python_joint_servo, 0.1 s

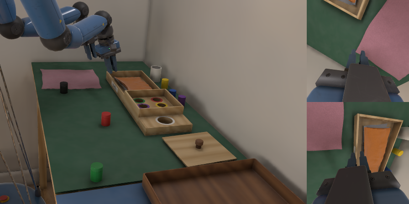R joints -36 26 72 -9 -85 -56, 554 90 81, 27 1 -96, 96 3 27, 15. L joints 10 10 97 3 -90 -98, 549 290 83, 28 0 -96, -96 -3 -28, 15. Torso joints 699. Base. Camera -138 -1181 563, 54 74 -39, 83 -55 11
right.servo_j([-0.635, 0.458, 1.258, -0.154, -1.488, -0.974])
right.gripper.move(0.015)
left.servo_j([0.182, 0.168, 1.687, 0.049, -1.573, -1.718])
left.gripper.move(0.015)
torso.move(0.699)
base.move(0.000, 0.000, 0.000)

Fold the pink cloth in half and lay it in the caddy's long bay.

right.servo_j([-0.640, 0.454, 1.266, -0.154, -1.495, -0.965])
left.servo_j([0.186, 0.166, 1.689, 0.050, -1.578, -1.726])
